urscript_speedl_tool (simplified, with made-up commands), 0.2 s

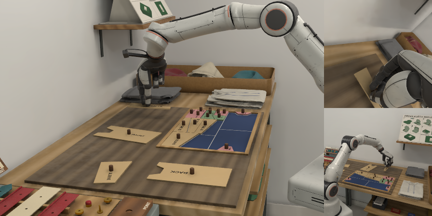R -71 425 1620, 0 100 0, -22 0 97, 1, tips 21 55 177, 34 76 178, 9 79 178, -14 58 89, -31 57 80. Base. Camera 503, -1 27 96, 100 3 0

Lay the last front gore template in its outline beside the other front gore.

speedl(in_tool([-0.121, -0.131, -0.017, -0.01, -0.01, -0.90]), a=5)
rq_move(255)
set_thumb([0.000, 0.000, 0.000])
set_index([0.000, 0.000, 0.000])
set_middle([0.000, 0.000, 0.000])
set_ring([0.000, 0.000, 0.000])
set_little([0.000, 0.000, 0.000])
set_base([0.000, 0.000, 0.00])
